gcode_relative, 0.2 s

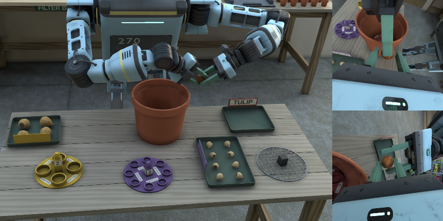R 398 204 986, -23 76 -61, 0 62 78, 33. L 393 215 978, 1 -82 -58, -100 -1 -1, 47. Base. Camera 1711 -147 1780, -81 14 -58, 13 99 5

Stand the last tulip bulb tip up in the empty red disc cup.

T1 G91 G1 X1.6 Y-5.3 Z3.9 A0.0 B0.0 C0.0 S30.4
T2 G91 G1 X-0.8 Y9.3 Z5.9
